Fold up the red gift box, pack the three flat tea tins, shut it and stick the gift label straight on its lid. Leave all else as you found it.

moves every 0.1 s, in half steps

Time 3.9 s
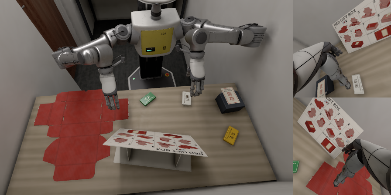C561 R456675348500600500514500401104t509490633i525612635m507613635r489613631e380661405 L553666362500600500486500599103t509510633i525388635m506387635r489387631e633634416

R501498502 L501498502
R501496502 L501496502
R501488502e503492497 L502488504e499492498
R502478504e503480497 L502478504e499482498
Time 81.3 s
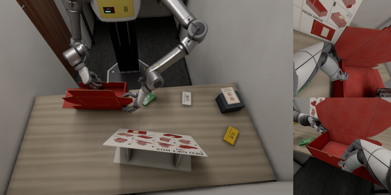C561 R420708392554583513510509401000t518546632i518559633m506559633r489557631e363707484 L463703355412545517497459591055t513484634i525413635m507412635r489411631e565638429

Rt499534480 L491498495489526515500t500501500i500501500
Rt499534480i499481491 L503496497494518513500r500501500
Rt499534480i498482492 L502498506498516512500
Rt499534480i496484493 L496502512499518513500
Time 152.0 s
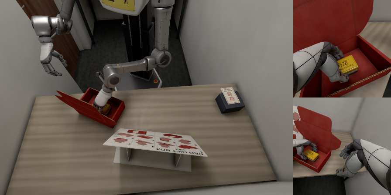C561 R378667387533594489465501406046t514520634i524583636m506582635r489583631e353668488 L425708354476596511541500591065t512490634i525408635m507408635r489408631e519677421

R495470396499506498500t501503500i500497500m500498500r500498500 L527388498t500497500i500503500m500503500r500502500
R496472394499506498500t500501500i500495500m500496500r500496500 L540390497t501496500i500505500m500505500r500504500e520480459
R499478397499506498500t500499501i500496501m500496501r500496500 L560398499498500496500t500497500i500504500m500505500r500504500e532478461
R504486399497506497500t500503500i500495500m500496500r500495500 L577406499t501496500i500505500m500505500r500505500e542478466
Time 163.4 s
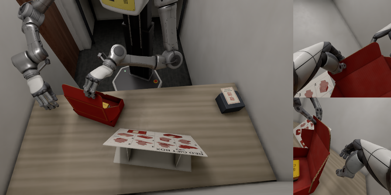C561 R381670339531589468538457418048t513519634i525583635m506583635r489583631e332633459 L431653340460566436527575561000t518453632i525440636m510442636r489443632e535672414

L505570528454500521500t501490496i499508497m498504498r499503499e501552618
L491572525461500516500t499503501i501501499m500501499r499501499e500524565
L488566518472502511500t499503500r500501499
L496554510482502509500i501500500
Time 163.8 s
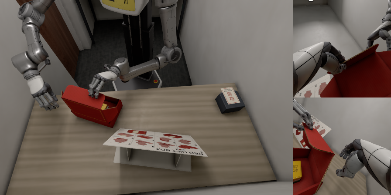C561 R382670338531590468538458418048t513519634i525583635m506583635r489583631e332633459 L430664345454540420517592536001t517457633i525439635m509440636r488441632e536679430

L500544506491502506500m501501500r500501499
L500530506497502503500t500500499i500497500m501499499r500498499
L504494516506502498500t499504500i500493500m500495499r501494499
L514456524515502494500t500501500i499496499m498499498r501497498
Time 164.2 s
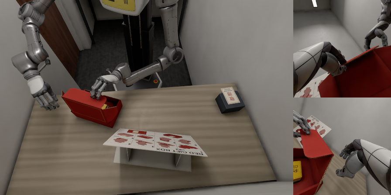C561 R382670338531590468538458418048t513519634i525583635m506583635r489583631e332633459 L431669347453534419514594531008t517461633i526437636m511436636r488437632e539678429

L547428524517504495500t499505501i499494500m497497499r501494499
L581424519518506497500t499504501i499496500m497498499r500497499
L610452499524510497500t499507501i500495500m496494499r500495500e596468502
L619486475531514496500t499504500i500499500m498497500r500499500e635432460
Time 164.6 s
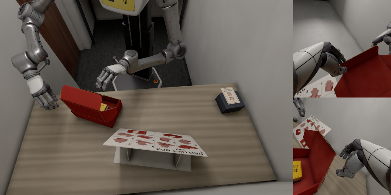C561 R381670338531589468538457418048t513519634i525583635m506583635r489583631e332633459 L445656351450549429521587546020t516466634i525430635m507431634r489430631e550677437

L605502451536520494500t499505500i500497500m499496501r500497501e643396421
L580504437542524492500i500499500m501499501e631366391
L548498433545528488500t499505500i500495500m501496500r500495500
L523494430544528486500t500502500i500499500m500499500r500498500
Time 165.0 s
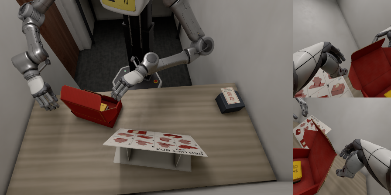C561 R382670338531590468538458418048t513519634i525583635m506583635r489583631e332633459 L461658341444567451532572562027t515471634i525428635m506427635r489428632e577650416

L507488428542528485500t499504500i500496500m500496500r500496500
L497486430540530486500t499507500i500494500m500494500r500494500
L487492436532532487500t499508500i500492500m500492500r500491500
L479500442521532487500r500494500
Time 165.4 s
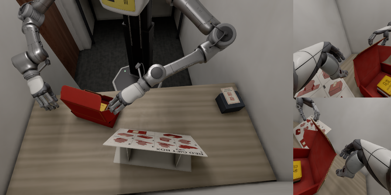C561 R382670338531590468538458418048t513519634i525583635m506583635r489583631e332633459 L462657326444582490556546569042t514479634i525420635m507420635r489420631e579615391

L469508446510534487500
L459518452498538490500
L453526463488542492500
L449534475480540493500
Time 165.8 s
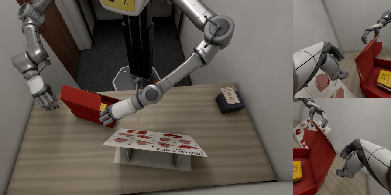C561 R382670338531590468538458418048t513519634i525583635m506583635r489583631e332633459 L455660317449586504573541555047t513481634i525417635m507418635r489417631e564598375

L451536485474536495500
L452538494473534498500
L465530499478526498500
L482514503
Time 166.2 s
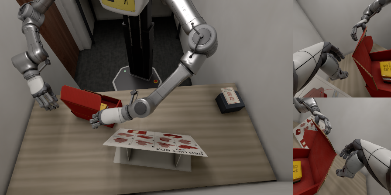C561 R382670338531590468538458418048t513519634i525583635m506583635r489583631e332633459 L445669313453588502586546523047t513481634i525417635m507418635r489417631e551603369

hold
hold
hold
hold
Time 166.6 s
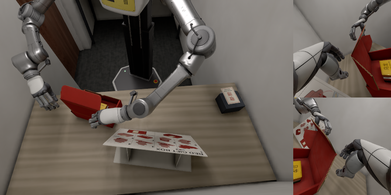C561 R382670338531590468538458418048t513519634i525583635m506583635r489583631e332633459 L444669313453588501586546522047t513481634i525417635m507418635r489417631e550603369

hold
L499498503
L499496503
hold
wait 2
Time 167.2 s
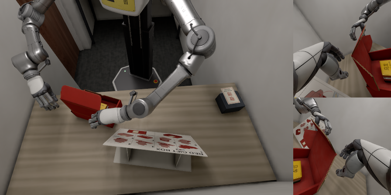C561 R382670338531590468538458418048t513519634i525583635m506583635r489583631e332633459 L444669313453588501586546522047t513481634i525417635m507418635r489417631e550603369

R507498506496492502500 L500500522498492501500
R517496510494482500500 L501500540500484500500
R525496518494478500500 L504500552500484500500
R529496525496486500500 L501498551503486501500
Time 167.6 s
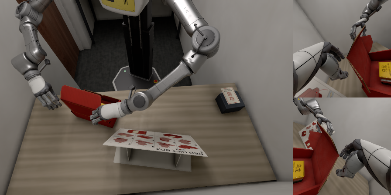C561 R385670339534589468547455424048t513519634i525583635m506583635r489583631e331630458 L444670319453588497584546530047t513481634i525417635m507417635r489417631e557606372

R528502525506512487500 L497502545514474507500
R523506525514538471500 L495502536525458514500
R524504527510550461500 L496504534530450520500
R522504528504552462500 L498506533526450526500
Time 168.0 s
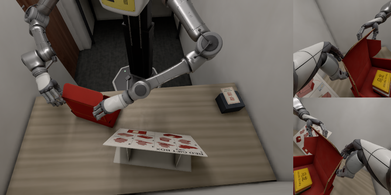C561 R390670344541584466523454414049t513517634i525583635m506583635r489583631e335644467 L443670327447585497569545557049t513483634i525417635m507417635r489417631e564622382

R516512528495538472500t500502500 L505512533512464525500
R513520532485518484500 L509520533496482523500t500498500
R516544545468498491500t500503500 L512542545478502526500t500498500
R520566559457486494500 L517564558467514531500t500498500
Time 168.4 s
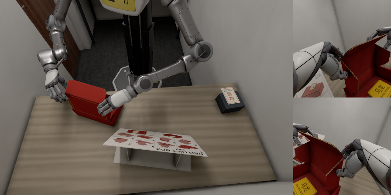C561 R393673349546576454503447415048t513519634i525583635m506583635r489583631e347662481 L445672332435576490551553567048t513481634i525417635m507417635r489417631e566649402

R516572556458482498500 L519574557467520526500
R509566544470482501500 L517562543476518516500t500500499i500499500m500498500r500498500
R502542525486482508500 L526510515496506502500t500503499i500498500m500497500r500497500
R496516512498484512500i500498500 L535456495516494487500t500502500i500499500m500499500r500498500
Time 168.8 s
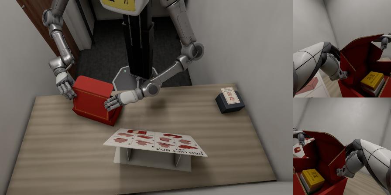C561 R396686359553562443514427433048t514520634i525585636m506583635r489583631e340657486 L450684342425564485550571550049t513481634i525416636m507416635r489416631e565661417

R498500505504490509500i500496500 L529434492527488476500t499505500i500496500m500496500r500496500
L516444502531486470500t500502500i500499500m500498500r500498500
R502498504500498500500t500500501i500494499 L506454509534484467500t499505500i500496500m500495500r500496500
Ri500493499 L502462510534482467500t500501500i500499500m500499500r500499500
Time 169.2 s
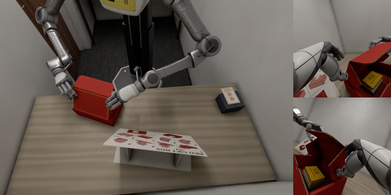C561 R395687360553565446520428433049t513519634i525586636m506583635r489583631e335652483 L454673341440580494555547569056t513485634i525413636m507412635r489412631e576637401

Ri500493499 L500468511532482468500t499504500i500496500m500496500r500496500
Rt500501499 L498472512532482468500t499504500i500496500m500496500r500496500
Ri499493499 L494474511534482467500r500496500
L490476513534484467500e452412431
